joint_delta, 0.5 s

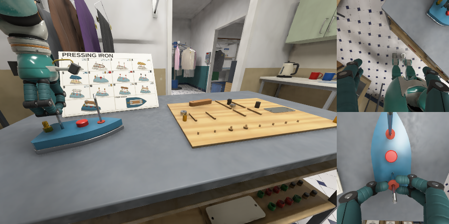R joints 120 -17 125 62 82 84 10, 585 -104 85, -3 3 -100, -87 49 4, 12, tips 0 -17 128, 12 13 130, -12 13 130. L joints 102 64 -44 119 -62 112 -4, 338 155 307, 0 0 -100, 0 -100 0, 126, tips 0 75 145, 12 -74 147, -12 -74 147. Torso joints 466. Base. Head -52 23. Camera 165 -73 211, 57 -72 -39, -78 -62 0

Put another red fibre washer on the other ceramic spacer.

R462492503491514463502497t500501500i500499500m500499500 B500500500 E501500
